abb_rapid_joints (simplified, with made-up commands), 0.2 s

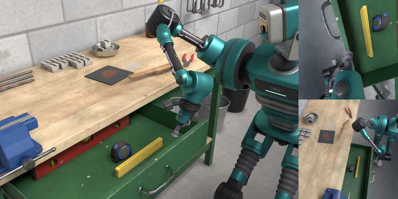R joints -12 137 43 120 -91 67 68, 419 -192 147, 33 -20 -92, -2 -98 20, 40. Torso joints 316. Camera 1060 252 691, -67 -57 -47, -65 76 0
MoveAbsJ [-11.8,137.4,43.0,120.1,-90.9,66.8,68.1], v10, fine, tool0;
g_MoveTo 40.0;
Set_torso [315.7];

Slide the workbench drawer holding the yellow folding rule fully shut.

MoveAbsJ [-19.9,144.6,50.0,117.4,-89.0,75.3,72.9], v200, fine, tool0;
Set_torso [313.9];
